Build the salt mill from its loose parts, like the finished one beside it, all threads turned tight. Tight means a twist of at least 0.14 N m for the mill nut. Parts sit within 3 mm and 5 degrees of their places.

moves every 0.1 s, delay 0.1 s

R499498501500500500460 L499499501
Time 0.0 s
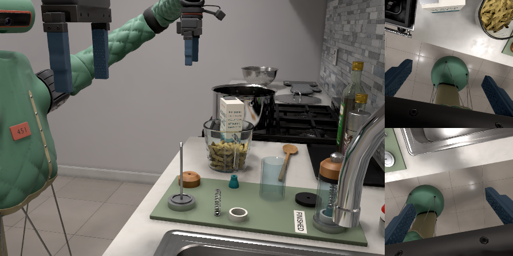C516 R462522377500600500484500401110e352509331 L500531533500600500484500401110e459497651

R502501504500500500460
R507505507500500501460e517502500
R514511512500500503461e527504500 L499499502
R521517516501500504500e534502502
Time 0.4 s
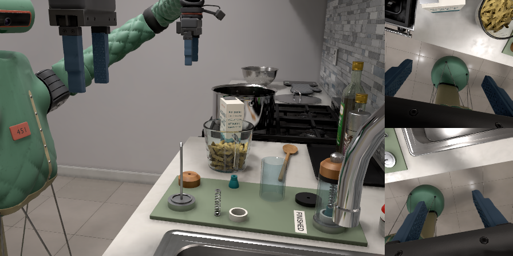C516 R465524379499600500484500401061e355509331 L500531533500600500484500401110e459497651

R526522520501500505500e536493507
R529527523501500506500e538486511
R531529525501500506500e541484514
R532529524501500505500e543486515
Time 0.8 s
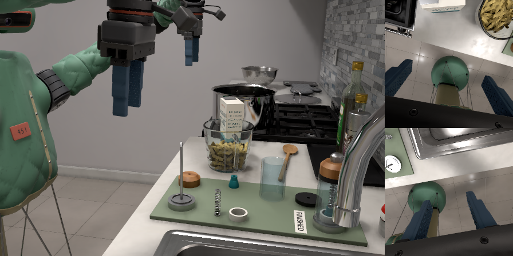C516 R475534386491600501484500401054e368507333 L500531533500600500484500401110e459497651

R531530523501500505500e544489516
R531531523501500506500e547491518
R532531523501500506500e549493520
R531530523501500505500e549496521
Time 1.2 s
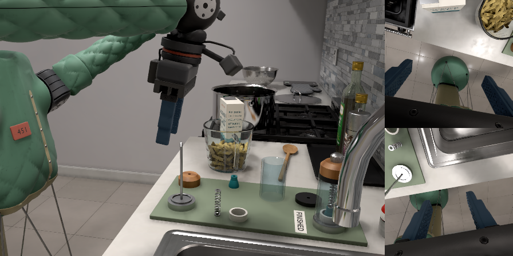C516 R492550397481598503484500401054e385502340 L500531533500600500484500401110e459497651

R530531523501500505500e549500521
R530532523501500506500e551503523
R531532522501500506500e551506524
R530533522501500506500e551509525
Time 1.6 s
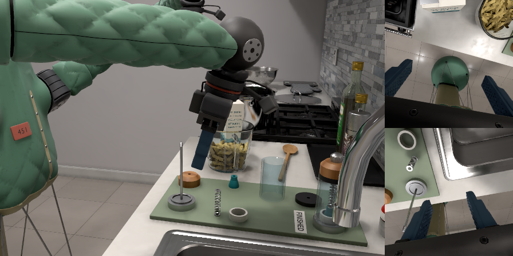C516 R506564407471596504484500401054e404501348 L500531533500600500484500401110e459497651

R529533522501500505500e550511526
R528534521501500505500e549515527
R525532519501500505500e545517526
R520529515501500504500e538518522
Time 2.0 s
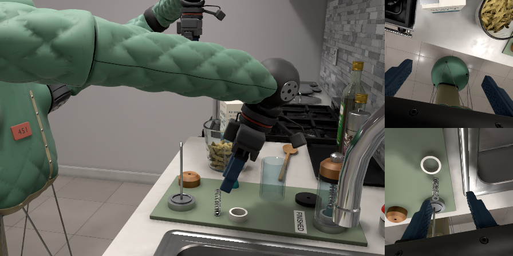C516 R519580416463593506484500401054e423504359 L500531533500600500484500401110e459496651

R513522510500500503500
R506516506500500502500
R502508503
hold
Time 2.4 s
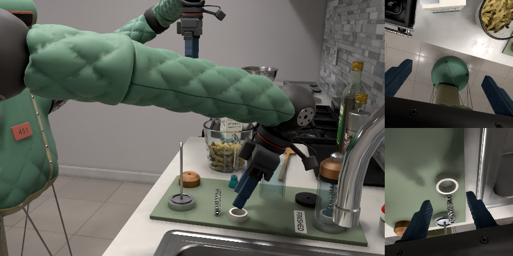C516 R524589420458591506484500401054e434510364 L500531533500600500484500401110e459497651

R499498500500500500500
R499498500
hold
hold
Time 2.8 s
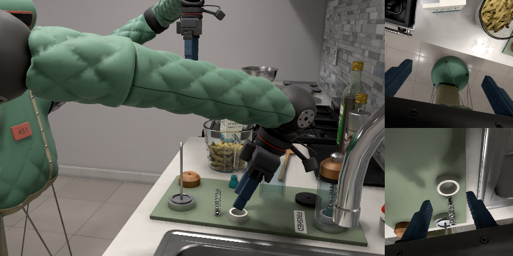C516 R524590420458591506484500401054e434510365 L500531533500600500484500401110e459497651

hold
R498497500
hold
R498497500
hold
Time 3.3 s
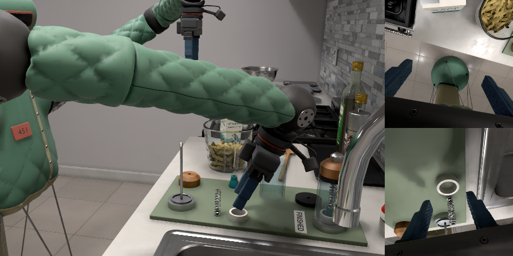C516 R524589420458591506484500401054e434510365 L500531533500600500484500401110e459497651

hold
R499504500
R499509500
R498513499e510517500
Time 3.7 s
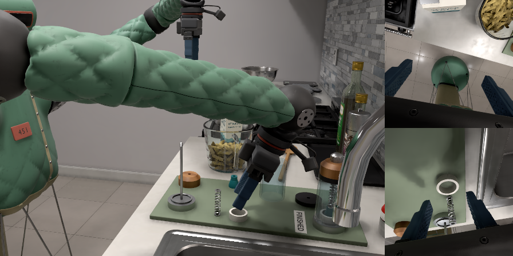C516 R524590420458591506484500401054e434510364 L500531533500600500484500401110e459497651

R499513499e508523496
R499511499e509520498
R499507500
hold
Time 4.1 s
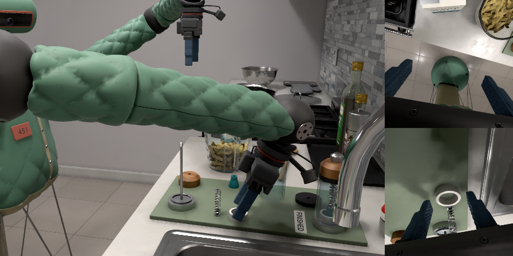C516 R524595420458591506484500401054e435517362 L500531533500600500484500401110e459496651

hold
hold
R499499500500500500476
hold
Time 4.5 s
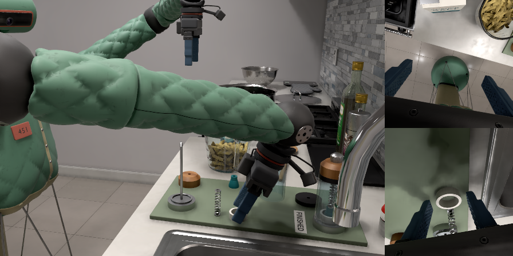C516 R524597420458591506484500401054e435517362 L500531533500600500484500401110e459496651

hold
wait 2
R499499500500500500491
R499494500
R499487500
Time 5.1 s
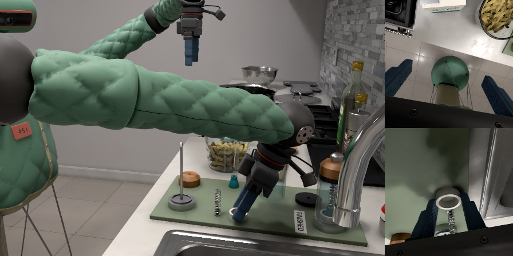C516 R524597420458591506484500401037e435517362 L500531533500600500484500401110e459496651

R497477501
R495466502e500490505
R492458504e497486505
R487452507e494483504
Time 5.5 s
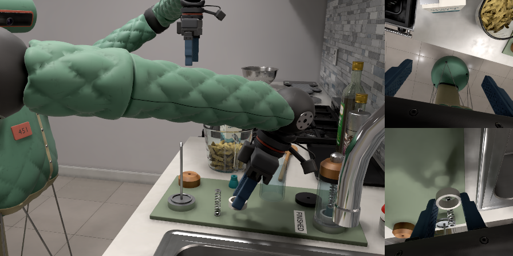C516 R523588420458591506484500401037e433514362 L500531533500600500484500401110e459496651

R481451509e491482502
R475452512e488482500
R469460515e487486498
R463466517e484487496
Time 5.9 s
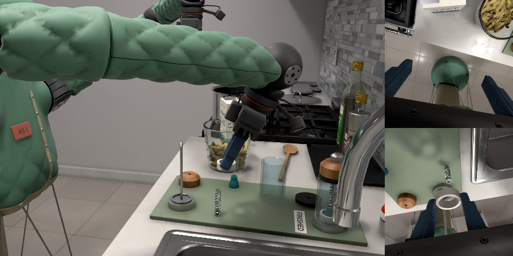C516 R517570423459591506484500401037e426505361 L500531533500600500484500401110e459496651

R462475517e485490495
R463483517e488494495
R471491514e493498496
R480496510e497500498
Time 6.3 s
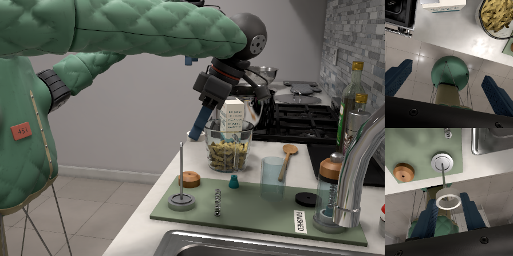C516 R502557430459591506484500401037e417499357 L500531533500600500484500401110e459497651

R488498506
R494499503
hold
hold
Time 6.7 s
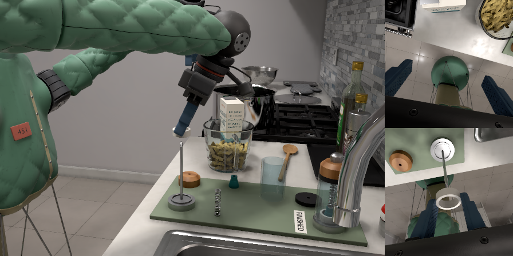C516 R494556434458591506484500401037e414498356 L500531533500600500484500401110e459497651

R499505500
R499513500
R499523500e509510500
R499530500e510512499
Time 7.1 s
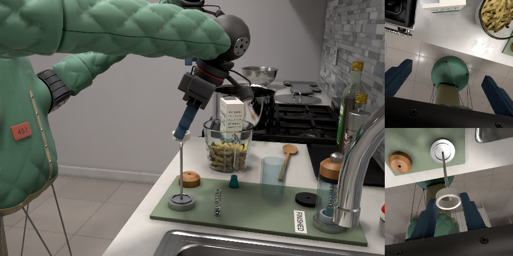C516 R494559433458591506484500401037e415500355 L500531533500600500484500401110e459497651

R499535501e512515499
R499537500e512516499
R498538500e512517499
R498538501e513517500
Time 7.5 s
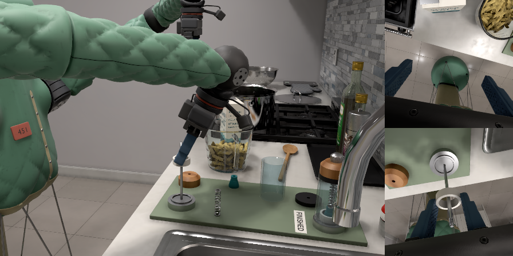C516 R494574433458590506484500401037e417505354 L500531533500600500484500401110e459497651

R499531501e512514501
R499525500e511513501
R499517501e509510501
R499510501e508507502
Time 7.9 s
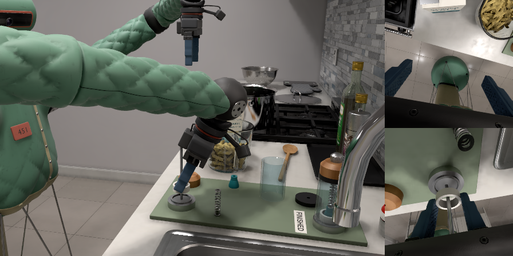C516 R494588433458591506484500401037e420510353 L500531533500600500484500401110e459497651

R499506500e507506502
R499505500e507505503
hold
hold
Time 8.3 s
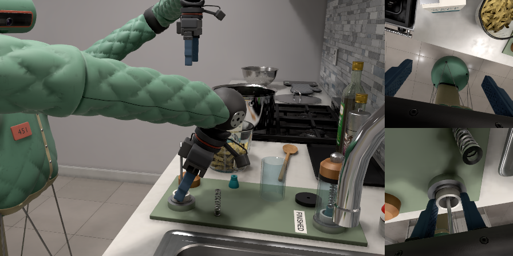C516 R494593433458591506484500401037e421512353 L500531533500600500484500401110e459497651

hold
R499499501500500499513
hold
R499499500500500500500
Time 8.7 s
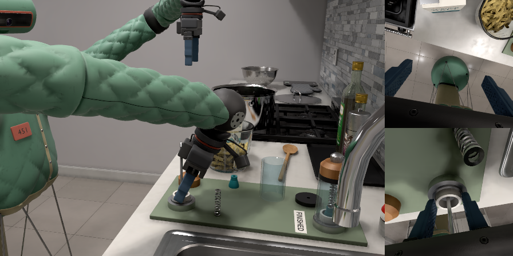C516 R494593433459591507484500401049e421512353 L500531533500600500484500401110e459497651

hold
R503497500
R509494499
R513492500500503500500
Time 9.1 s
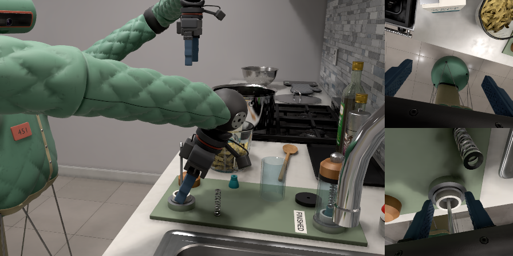C516 R495593433458591507484500401050e421512353 L500531533500600500484500401110e459497651

R514492502500507500500
R513493504500511500500e510499507
R511494507500515500500e508498507
R510494510500517499500e507499506
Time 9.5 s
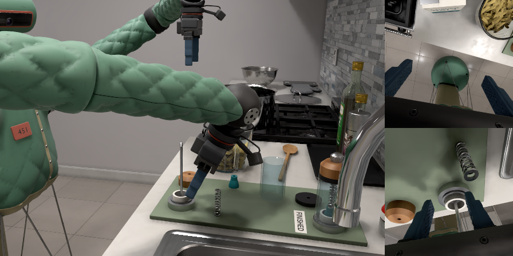C516 R501591434459591511475500403050e423511355 L500531533500600500484500401110e459496651

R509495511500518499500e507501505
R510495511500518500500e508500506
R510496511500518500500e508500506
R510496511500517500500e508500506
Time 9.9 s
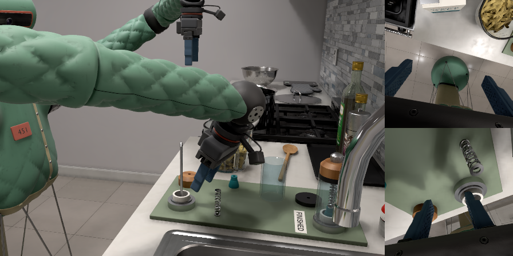C516 R506589439464591522447500415050e424510356 L500531533500600500484500401110e459497651

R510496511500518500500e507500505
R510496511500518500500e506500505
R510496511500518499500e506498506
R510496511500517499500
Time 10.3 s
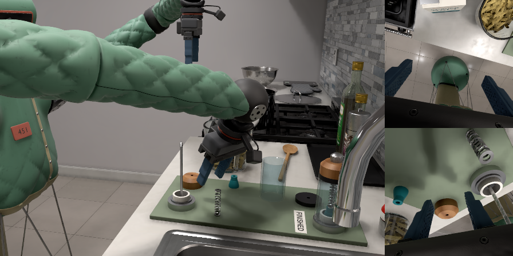C516 R511588444471591531426500432050e424508357 L500531533500600500484500401110e459497651

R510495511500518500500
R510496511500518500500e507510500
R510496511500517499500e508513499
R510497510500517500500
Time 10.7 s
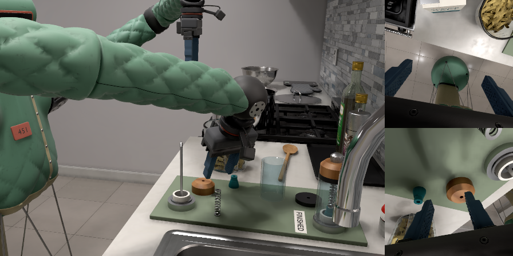C516 R516586449481591537411500455050e424508358 L500531533500600500484500401110e459497651

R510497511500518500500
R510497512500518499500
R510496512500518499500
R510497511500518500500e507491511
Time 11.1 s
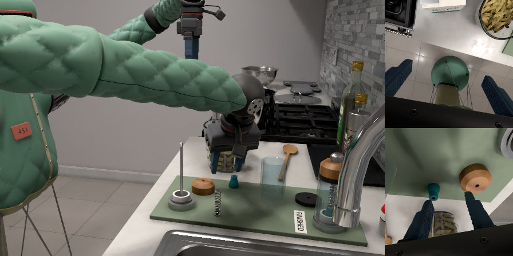C516 R521586453492591541402500480050e425507358 L500531533500600500484500401110e459496651

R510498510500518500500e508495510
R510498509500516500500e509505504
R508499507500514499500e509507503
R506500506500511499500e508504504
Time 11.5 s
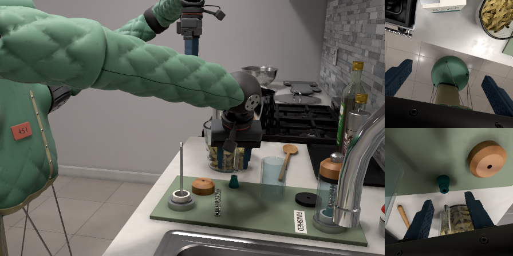C516 R526585458502591542400500506050e426504361 L500531533500600500484500401110e459497651

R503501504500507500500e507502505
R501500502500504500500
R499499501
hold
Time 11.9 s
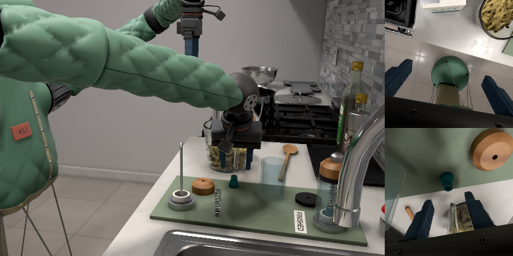C516 R527586459507591541401500516050e426503361 L500531533500600500484500401110e459497651

hold
hold
R498503500500500500482
R497508500
R497511500
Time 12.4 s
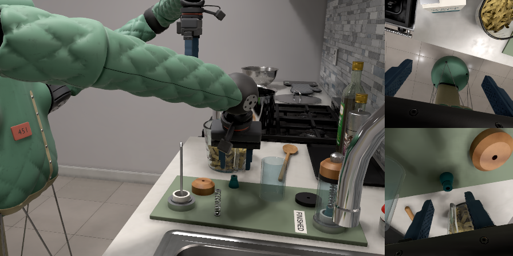C516 R527587459507591541401500516046e426504361 L500531533500600500484500401110e459497651

R498512500
R499510499
R499507499
R499503500
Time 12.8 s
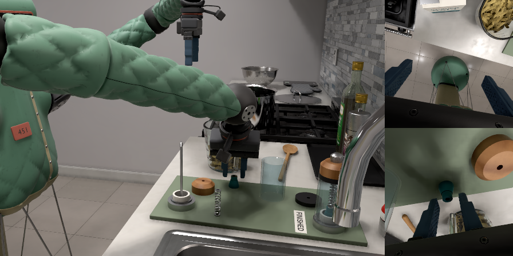C516 R527592459506591541401500516032e427506361 L500531533500600500484500401110e459497651

hold
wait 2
R499498500500500500477
hold
hold
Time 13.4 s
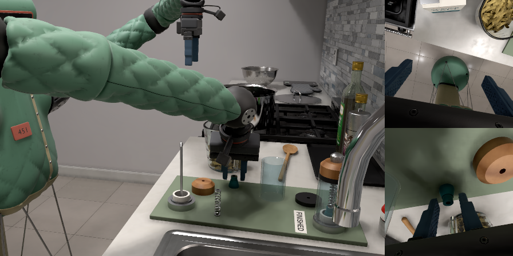C516 R527593459506591541401500516032e427506361 L500531533500600500484500401110e459497651

hold
hold
hold
R499495500
R498487500
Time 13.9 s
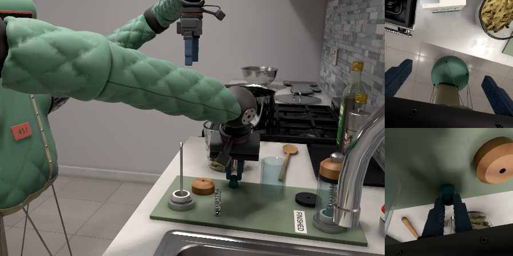C516 R527593459506591541401500516015e427506361 L500531533500600500484500401110e459497651

R495476496e496494500
R489467491e488490496
R483461485e481491490
R477458479e475493486
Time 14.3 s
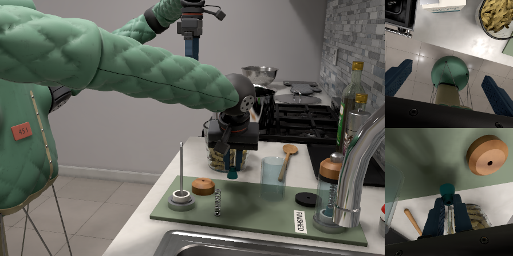C516 R525584457507591541401500516015e423503359 L500531533500600500484500401110e459497651

R474457475e471495483
R472460474e470498483
R471462473e469499483
R469464471e468502483
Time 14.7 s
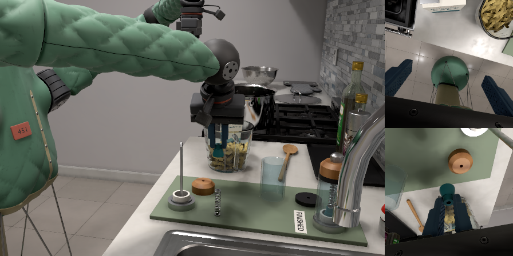C516 R514567446507591541401500516015e408499351 L500531533500600500484500401110e459496651

R470469472
R472476475e476517481
R477484479e483521482
R483494485
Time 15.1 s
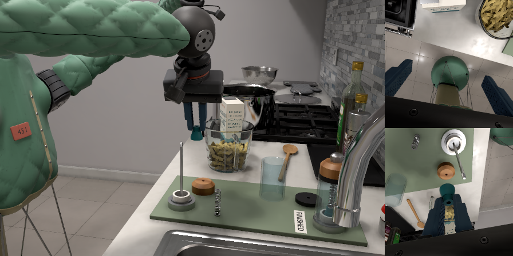C516 R502554434507591542401500516015e392502342 L500531533500600500484500401110e459497651

R490499492
R496499498
hold
hold
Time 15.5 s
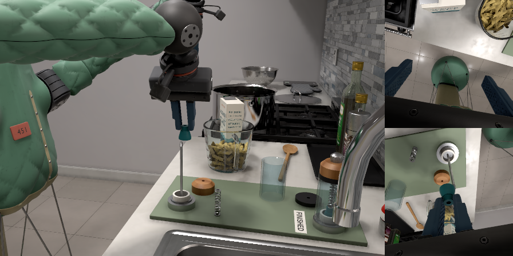C516 R497553429506591542401500516015e387507338 L500531533500600500484500401110e459497651

hold
hold
hold
hold
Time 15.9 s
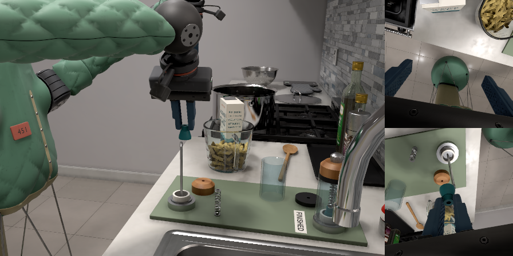C516 R497553429506591541401500516015e387507338 L500531533500600500484500401110e459497651

R499498502
hold
hold
hold
R496501508
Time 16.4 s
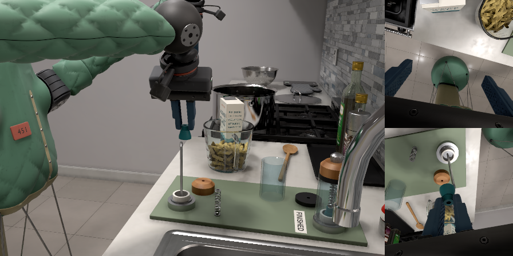C516 R497552429506591541401500516015e387507338 L500531533500600500484500401110e459497651

R493504514
R494505513
R496506509
R497506505
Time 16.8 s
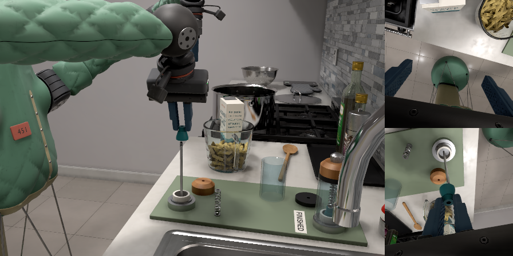C516 R495554433506591541401500516015e388506338 L500531533500600500484500401110e459497651

R498506502
hold
hold
hold
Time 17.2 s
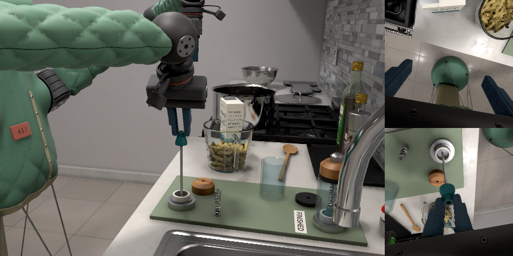C516 R495557434506591542401500516015e388507338 L500531533500600500484500401110e459497651

hold
hold
R499506501
R499514501e506503501
R499523501e507506500
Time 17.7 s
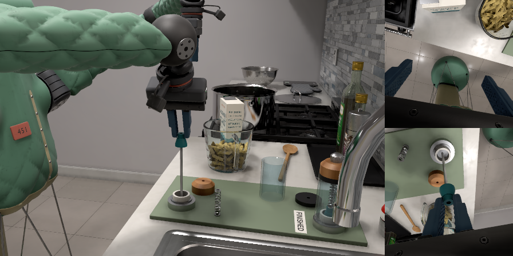C516 R495559434506591542401500516015e388508338 L500531533500600500484500401110e459497651

R499528501e509509499
R499533501e510511498
R499534501
R499534501e512523495
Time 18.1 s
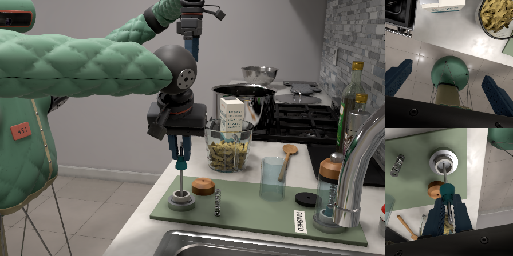C516 R495573434506591541401500516015e389511337 L500531533500600500484500401110e459497651

R499532501e511524495
R499526501
R499520501
R499513501
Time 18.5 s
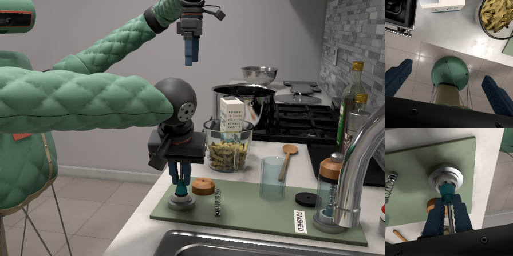C516 R495585434506591542401500516015e392519335 L500531533500600500484500401110e459497651

R499508501
R499503501
hold
hold
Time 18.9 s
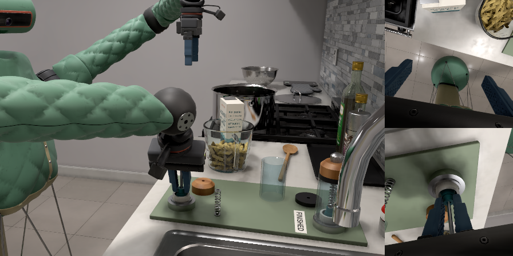C516 R495590434507591542401500516015e393521334 L500531533500600500484500401110e459497651

R499500501500500500514
hold
hold
hold
R499494500
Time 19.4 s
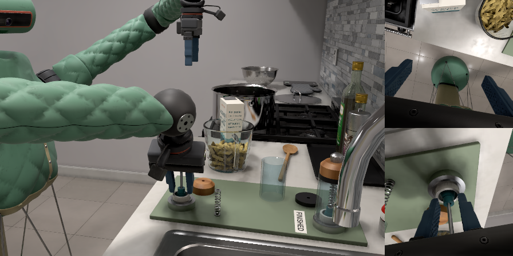C516 R495590434507591542401500516029e392522334 L500531533500600500484500401110e459497651

R498488497
R499484493497500500500
R502481490493500501500
R509480489489500502500e516477514
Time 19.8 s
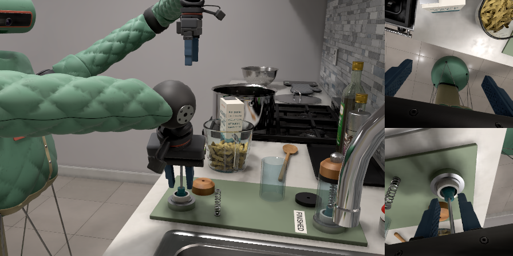C516 R495587432507591540401500516029e391521334 L500531533500600500484500401110e459497651

R518480488486500502500e525471521
R525483488484500502500e531471525
R528489489484500503500e535474527
R527493490485500503500e536483525
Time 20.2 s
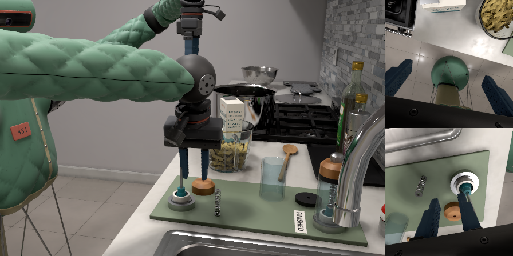C516 R502579427504598522401500516029e398510341 L500531533500600500484500401110e459497651

R523497492487500502500e533497519
R517500495491500501500e528503514
R511503497494500500500e520501511
R505502499496500500500e514500508
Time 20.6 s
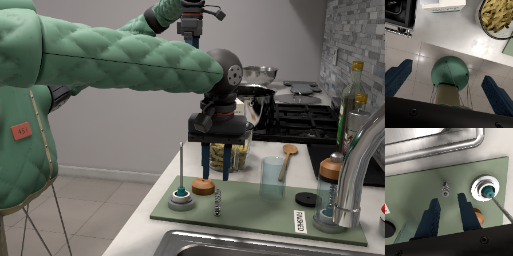C516 R514578423500600502401500516029e410506349 L500531533500600500484500401110e459497651

R500500500498500500500
hold
hold
hold
R499506500
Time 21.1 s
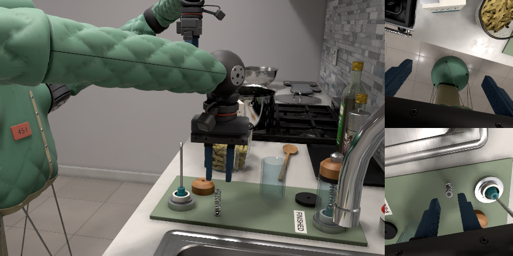C516 R514579423500600500401500516029e412505350 L500531533500600500484500401110e459497651

R498514500
R498519500
R499520500
R499518500
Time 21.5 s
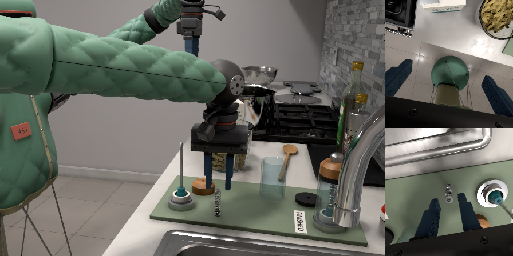C516 R514584422500600500401500516029e413507350 L500531533500600500484500401110e459497651

R499512501e508504503
R499504501
hold
hold
